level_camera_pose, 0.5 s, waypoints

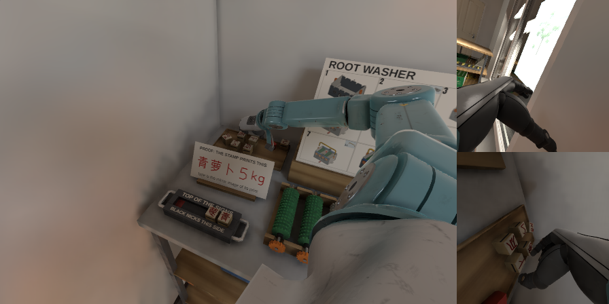R 96 489 676, 27 81 52, -88 0 47, 29, tips 15 17 124, 15 77 126, 6 43 74. L -412 465 -129, -82 35 46, 54 16 83, 96, tips 15 12 123, 21 -106 124, 4 -106 125. Base. Head -50 41. Camera 548, 0 65 76, 100 0 0
R524622419527581552412500547029t500500500i500500500m500500500 L397616218418535546554516583096t500500500i500500500m500500500 B500500500 E500500

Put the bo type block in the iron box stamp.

R524627418527581552412500547019t501509499i501489499m500500498 E501500
